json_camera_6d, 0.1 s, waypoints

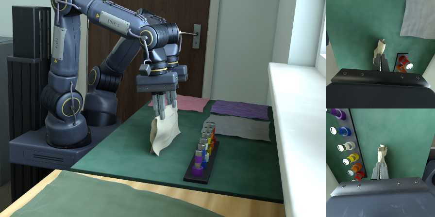R -8 20 1201, 8 97 21, -97 3 24, 2. L 28 -16 1354, 9 97 22, 97 -4 -23, 2. Base. Camera 1206, 6 -97 -25
{"right": {"position": [-0.008, 0.020, 1.201], "rotation": [-0.230, 0.225, -0.947, -0.969, 0.032, 0.243], "gripper": 0.002}, "left": {"position": [0.028, -0.016, 1.354], "rotation": [0.220, -0.233, 0.947, 0.971, -0.038, -0.235], "gripper": 0.002}, "base": [0.000, 0.000, 0.000]}

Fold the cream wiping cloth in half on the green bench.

{"right": {"position": [-0.035, 0.034, 1.212], "rotation": [-0.231, 0.224, -0.947, -0.958, 0.119, 0.261], "gripper": 0.001}, "left": {"position": [0.002, -0.003, 1.364], "rotation": [0.219, -0.231, 0.948, 0.960, -0.123, -0.252], "gripper": 0.001}, "base": [0.000, 0.000, 0.001]}
